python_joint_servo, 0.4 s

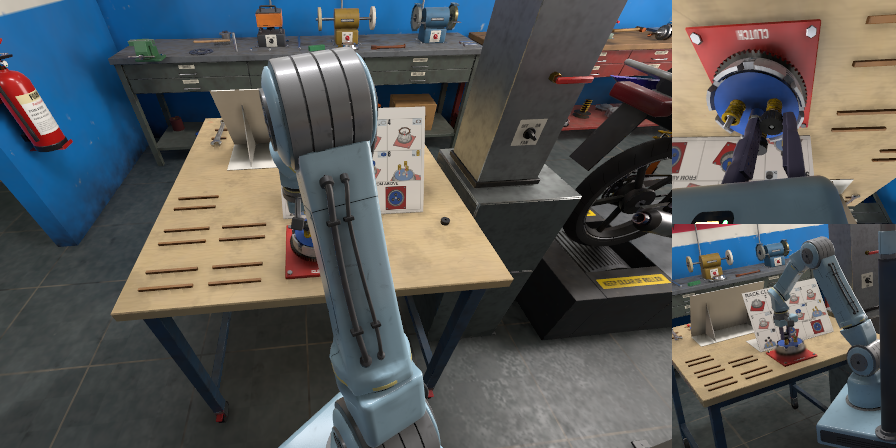R joints 13 22 -11 110 -9 55 -17, 484 -167 107, 1 -1 -100, 41 91 0, 25. Torso joints 456. Head -40 42. Camera 4 131 610, 57 -48 -67, -64 -76 0
arm.servo_j([0.222, 0.392, -0.194, 1.922, -0.160, 0.964, -0.297])
arm.gripper.move(0.025)
torso.move(0.456)
head.move(-0.700, 0.732)

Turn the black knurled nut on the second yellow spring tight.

arm.servo_j([0.064, 0.433, -0.422, 1.894, -0.032, 0.992, 0.479])
arm.gripper.move(0.015)
head.move(-0.697, 0.733)
